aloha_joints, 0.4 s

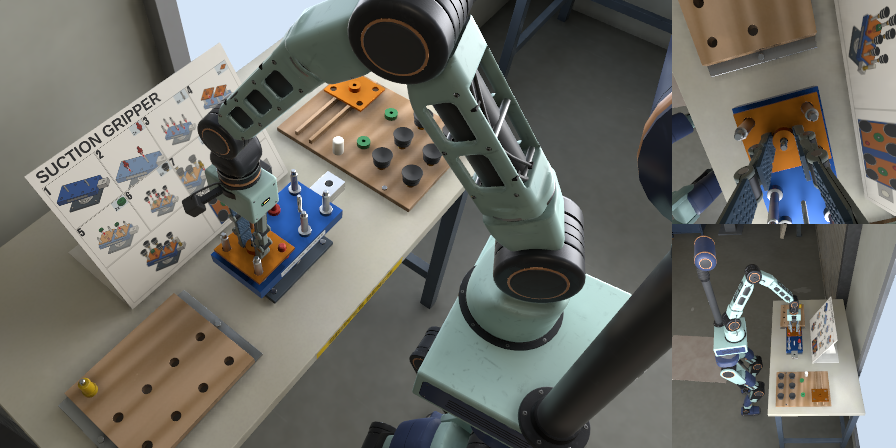R joints -19 27 -13 117 10 37 -83, 453 60 923, 0 0 -100, 99 -14 0, 27. Torso joints 383. Base. Camera 43 483 1794, 29 -50 -82, -86 -51 0
[-0.330, 0.474, -0.225, 2.041, 0.175, 0.645, -1.440, 0.20, 0.383, 0.000, 0.000, 0.000]

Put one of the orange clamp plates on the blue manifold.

[-0.327, 0.478, -0.222, 2.045, 0.177, 0.636, -1.442, 0.31, 0.383, 0.000, 0.000, 0.000]
